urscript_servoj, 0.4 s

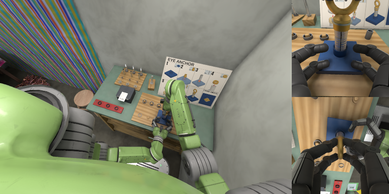R joints -28 -22 74 53 132 132 -30, 426 -8 151, -1 0 -100, -98 -18 1, 6, tips 18 -11 146, 18 11 145, -18 11 146, -18 -11 146. L joints -69 -17 4 82 -60 -77 -143, 401 -8 51, 96 0 -28, 0 -100 0, 43, tips 18 30 131, 18 -29 130, -18 -29 131, -18 30 130. Torso joints 810. Base. Camera 95 22 840, 48 16 -86, 32 -95 0
servoj([-0.4970, -0.3877, 1.2856, 0.9189, 2.3084, 2.2990, -0.5192]) # right
rq_move(243) # right
set_thumb([0.018, -0.011, 0.146]) # right
set_index([0.018, 0.011, 0.145]) # right
set_middle([-0.018, 0.011, 0.146]) # right
set_ring([-0.018, -0.011, 0.146]) # right
servoj([-1.2019, -0.3003, 0.0727, 1.4366, -1.0423, -1.3386, -2.4874]) # left
rq_move(168) # left
set_thumb([0.018, 0.030, 0.131]) # left
set_index([0.018, -0.029, 0.130]) # left
set_middle([-0.018, -0.029, 0.131]) # left
set_ring([-0.018, 0.030, 0.130]) # left
set_torso([0.810])
set_base([0.000, 0.000, 0.0000])

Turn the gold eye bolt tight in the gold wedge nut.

servoj([-0.4974, -0.3864, 1.2836, 0.9185, 2.3082, 2.2984, -0.5174]) # right
rq_move(233) # right
set_thumb([0.018, -0.013, 0.146]) # right
set_index([0.018, 0.015, 0.146]) # right
set_middle([-0.018, 0.014, 0.146]) # right
set_ring([-0.018, -0.014, 0.146]) # right
servoj([-1.1988, -0.2977, 0.0689, 1.4298, -1.0492, -1.3328, -2.4798]) # left
rq_move(169) # left
set_thumb([0.018, 0.029, 0.131]) # left
set_middle([-0.018, -0.030, 0.131]) # left
set_ring([-0.018, 0.029, 0.131]) # left
set_base([0.000, 0.000, -0.0002])
